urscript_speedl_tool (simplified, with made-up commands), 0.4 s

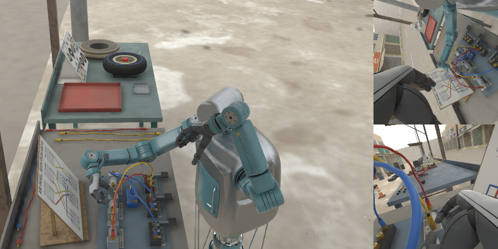R -240 1203 1443, 78 54 -31, -36 -2 -93, 11, tips 20 29 106, 18 65 107, 6 44 65. L 52 761 1169, -52 81 -28, 39 -6 -92, 96, tips 15 12 123, 21 -106 124, 4 -106 125. Base. Camera 2153, 3 49 87, 100 -7 0

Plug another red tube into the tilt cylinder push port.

right: speedl(in_tool([-0.014, -0.215, -0.160, -0.24, -0.44, 0.27]), a=5)
right: rq_move(218)
right: set_thumb([-0.003, -0.002, 0.001])
right: set_index([0.000, 0.000, 0.000])
right: set_middle([0.000, 0.001, 0.014])
left: speedl(in_tool([0.000, 0.000, 0.000, 0.00, 0.00, 0.00]), a=5)
left: rq_move(0)
left: set_thumb([0.000, 0.000, 0.000])
left: set_index([0.000, 0.000, 0.000])
left: set_middle([0.000, 0.000, 0.000])
set_base([0.000, 0.000, 0.000])
